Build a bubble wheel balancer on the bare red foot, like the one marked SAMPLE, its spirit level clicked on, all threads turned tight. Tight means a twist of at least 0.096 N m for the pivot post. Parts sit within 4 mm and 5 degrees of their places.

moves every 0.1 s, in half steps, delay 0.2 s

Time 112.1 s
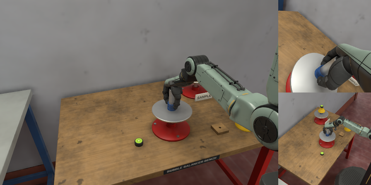C531 R531628443500600500462500593036t520527649i531582650m508582650r487551567e575572336

R500500500500498500500i500501500m500501500
Rt500499500i500501500m500501500
R500498500t500499500i500502500m500502500
R500486500t500495500i500506500m500506500r500500501
R500470500t500492500i500509500m500509500r500499506
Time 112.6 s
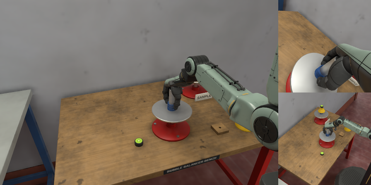C531 R531628443500600500462500592039t520526649i531584650m508584650r487551567e575572335

R500452500t499490500i500510500m500511500r500499508
R500438500t499489500i500510500m500511500
R500436500t500490500i500510500m500510500r500499506
R502444500t500494500
R514462500t500498500r500499503
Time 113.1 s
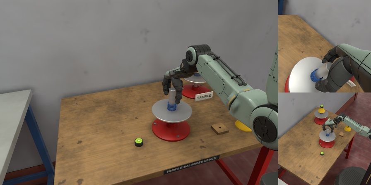C531 R531616443500600501462499593066t519513649i531598650m508599650r487549575e575572336

R531480499
R553494499r500500501
R571504499
R587510499
R598512499
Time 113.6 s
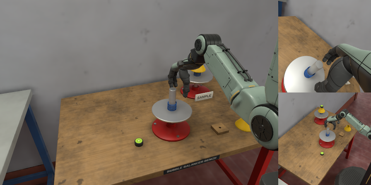C531 R540609443500600500462500592075t519509649i531603650m508603650r487548579e574572336

R602514498
R602516498
R602518498
R602518498
R602520500
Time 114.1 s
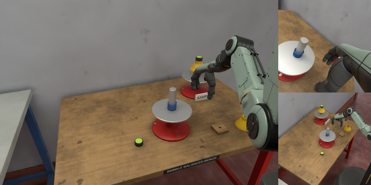C531 R567613443499600500462499592075t519509649i531603650m508603650r487548580e570572333

R602522500
R600522500498508498500
R600522500498518498500
R600524498498534498500
R600526498498550498500
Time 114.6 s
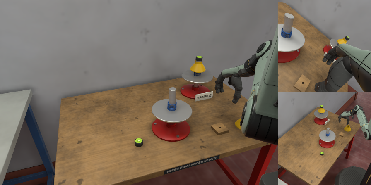C531 R595618442499600500466499594075t519509649i531603650m508603650r487548580e569572340

R596530499498564498500
R589532500498570498500
R575532499501568496500
R559530500501560496500
R536526500501544496500
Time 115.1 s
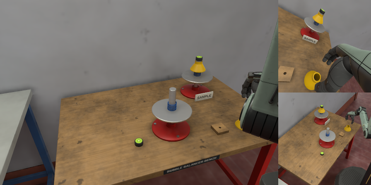C531 R622626442498600499518501598075t519509649i531603650m508603650r487548580e570572343

R520520502501528496500
R506512501501514496500
hold
hold
R500500500500500500500
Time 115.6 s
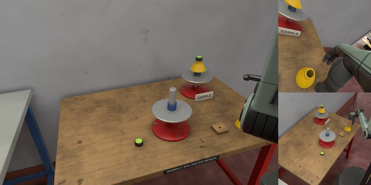C531 R629632442500600500546500589075t519509649i531603650m508603650r487548580e570572343

R500502502t500502500i500499500m500498500
R495514503t500505500i500495500m500495500
R491528506m500495500
R486546512498500500500t500504500i500495500m500495500
R481560515t500504500i500495500m500495500
R486566512t500504500
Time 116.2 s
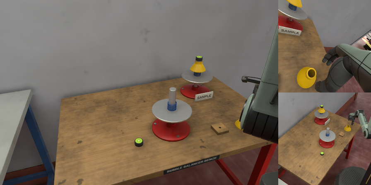C531 R628635443500600500546500589067t519513649i531599650m508599650r487548580e570572343

R490562508t500504500i500497500
R495546503i500498500m500497499
R498530500t500500499i500499500m500499500
R498514500t500501500
Rm500501500
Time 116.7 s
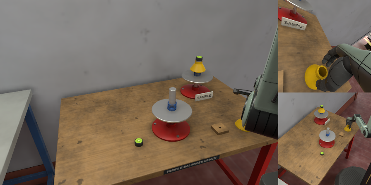C531 R625651445500600499546501589056t519518649i531594650m508594650r487548580e572572345

R500500500
hold
Rt500502500i500498500m500498500
Rt500505500i500495500m500495500
Ri500495500
Rt500504500i500495500m500495500
Rt500504500i500495500m500495500
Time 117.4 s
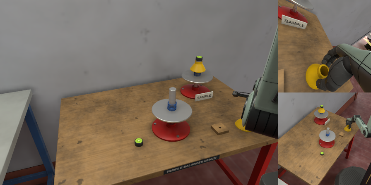C531 R625653445500600499546501589051t520521649i530591650m508591650r487548580e572572346

Rt500504500i500495500m500495500
Rt500504500i500495500m500495500
Rt500499500i500499500m500495500
Rt500504499i500498499m500499499
Rt501512497i500495498m500496498r500500497
Rt501519496i499492498m500494497r500500496
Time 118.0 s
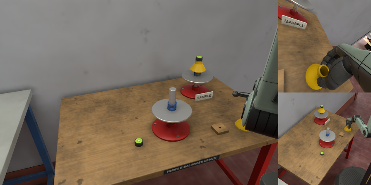C531 R625653445500600499546500589040t520525649i531584650m508583650r487548580e572572346

Rt501517497
R500498500m500492498r500500497
R500486500500498500500r500500497
R498468500500494500500i499491498r500500497
R494448501502490500500t501516496m499491497r500501497
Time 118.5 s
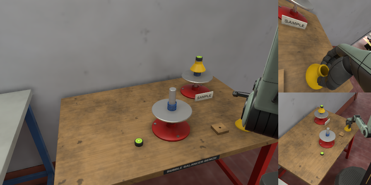C531 R625652445500600499546501589037t520528649i531583650m508584650r487548575e572572346

R484434499502486500500t501517496r500501497
R470422499500482500500t501518496i499490498r500501497
R455414500500480502500m500491497r500501497
R443416500500478502500t502518496
R433420500500478502500
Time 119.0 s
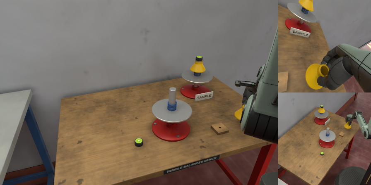C531 R620636445501600500535499594036t519528648i531583650m508584650r487550570e570572342

R425426499500480502500r500502499
R421430500500480502500
R419434500500480502500
R415438499498480502500
R413442501498478502500
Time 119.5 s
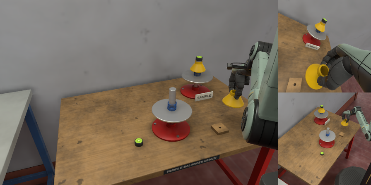C531 R600615445500600501516499599036t520528648i531583650m508584650r487552568e568572336

R411444500500478502500
R409448500500480502500
R405452499500480502500
R405454499499478504500
R403458499499478504500
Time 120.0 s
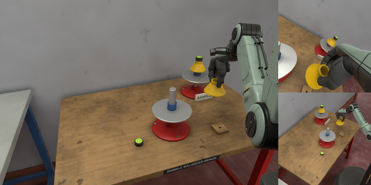C531 R576600444501600500496500600036t520528648i531583650m508584650r487552568e570572334

R400462500500480502500
R400468500500480502500
R400474500500478502500
R405482499500480502500
R417496499499482504500
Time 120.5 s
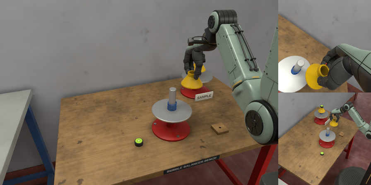C531 R549589444501600500477500597036t520528648i531583650m508584650r487552568e572572339

R437510499499484504500
R461516501500488502500
R482520501500492502500
hold
R498504500
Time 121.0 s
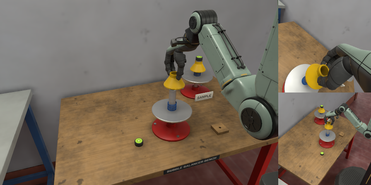C531 R532591443501600500463500593036t520528648i531583650m508584650r487552568e572572344

hold
hold
R500504500
R500508500
R500512500
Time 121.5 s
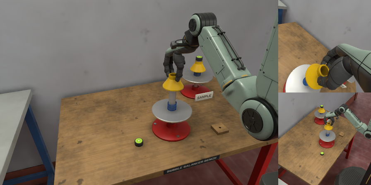C531 R532592443500600500462500593036t520528648i531583650m508584650r487552568e572572344

R500514500
R500520500
R500528500t503518496i498490498m500490497
R500540500
R502550498
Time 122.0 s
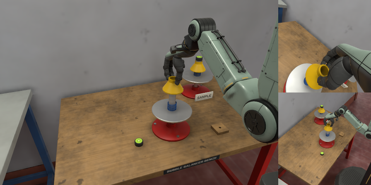C531 R532597443500600500462500593036t520528648i531583650m508584650r487552568e573572342

R500552498
R500550498
R500540498
R500528498
R500514500
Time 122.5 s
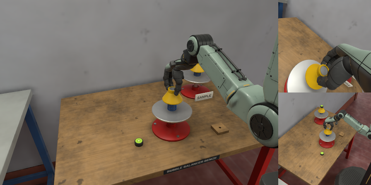C531 R532610443500600500462500593036t521528649i531583650m508583650r487552568e574572338

hold
hold
R500502500t501509498i499495499m500495498
R500502500500502500500t500499500i500499500m500499500
Ri500501500m500501500
hold
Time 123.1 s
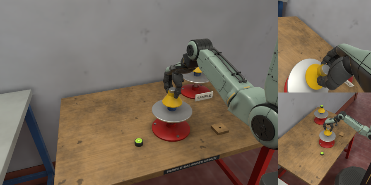C531 R532613443500600500462500593037t521528649i531583650m508583650r487552568e574572337

R500500500500498500500t500500499i500501500m500502500
R500498500500496500500t500499500i500501500
R500486500500494500500t500495500i500506500m500505500r500500501
R498476500500490500500t499492500i500510499m500508500r500498505
R489482494500484500500t499491500i500511500m500510500r500499506
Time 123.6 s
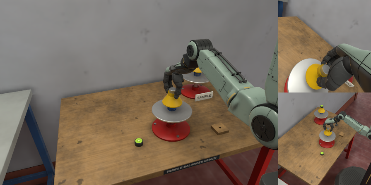C531 R532613443500600500462500592041t521525648i531585650m508585650r487552568e574572337

R476494488500476500500t499490500i500510500m500511500r500499506
R461510477500470500500m500508500r500499506
R449524469498468500500r500498505
R436536462498466500500r500498504
R428544459500466500500i500501500
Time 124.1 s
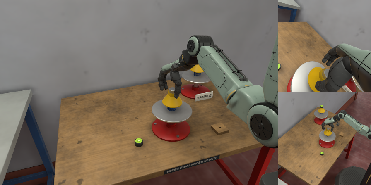C531 R527610440500600501445499584068t519513649i531600650m508600650r487550576e574572338

R426550458500466502500
R428556459500466502500
R432560461500466502500
R438560462500468502500
R450556471500472502500
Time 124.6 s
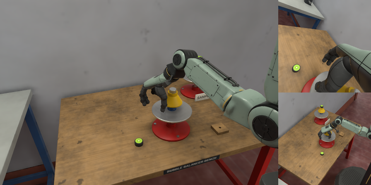C531 R508623429501600500421501562071t519511648i531601650m508601650r487548579e575572339

R465552480500474502500
R482540489499482504500
R493528495499490504500
R498514500500496502500
R500502500500498500500
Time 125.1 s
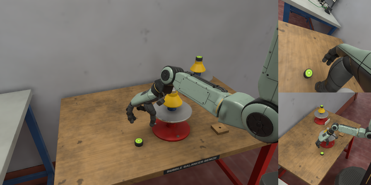C531 R496638422501600500408501540071t519511648i531601650m508601650r487548579e573572343

hold
R500500500
R500502500t500503500i500498500m500498500
R498510498t500506500i500495500m500495500
R495522495m500495500
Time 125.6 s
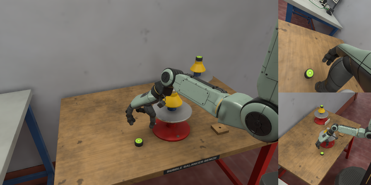C531 R496639422500600500407500538071t519511648i531601650m508601650r487548579e572572344

R490534490t500505500i500495500m500495500
R486544485t500504500i500495500m500495500
R487556483t500499500i500499500m500499500
R488562486t500504500i500498500m500498500
R492556488t500501500i500498500
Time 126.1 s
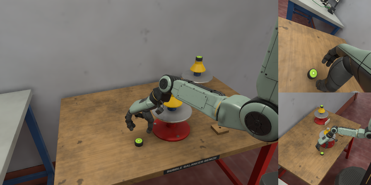C531 R494647420500600500407500538057t520518648i531594650m508594650r487548579e572572344

R497546495t500502500i500498500
R498532498t500508499i500495499m500495499r500501498
R500520500t500501500i500499500m500499500r500500501
R500510498i500501500m500501500r500500501
hold
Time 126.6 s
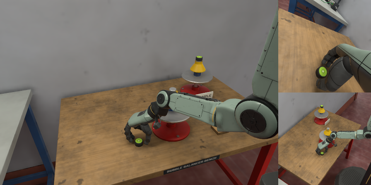C531 R492660418500600500407500538050t520522648i531591650m508591650r487548579e570572347

hold
Rt500499500
Rt500501500i500498500m500498500
Rt500505500i500495500m500495500
hold
Rt500504500i500495500m500495500
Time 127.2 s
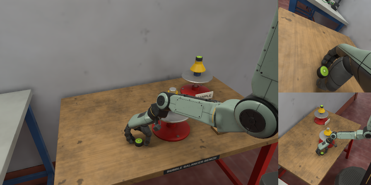C531 R492662417500600500407500538050t519522648i531591650m508591650r487548580e570572347

Rt500503500i500495500m500495500
Rt500503500i500495500m500495500
Rt500504500i500495500m500495500
Rt500504500i500495500m500495500
Rt499500500i499500500m500499500
